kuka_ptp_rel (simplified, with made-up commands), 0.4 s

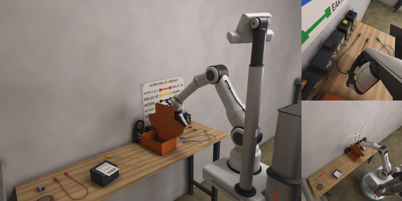R joints -2 29 100 -28 47 94, 692 13 49, 21 46 -86, 6 -89 -45, 0, tips 26 53 154, 26 78 157, 9 65 88, -14 62 79, -32 60 71. Torso joints 480. Base. Camera -528 894 761, 83 -48 -28, -51 -86 -5

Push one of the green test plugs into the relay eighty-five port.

PTP_REL {A1 -0.17, A2 4.48, A3 -5.95, A4 0.70, A5 0.22, A6 -1.78}
SET_thumb({thumb_x 0.5, thumb_y 1.8, thumb_z -1.1})
SET_index({index_x 0.8, index_y -1.4, index_z -0.9})
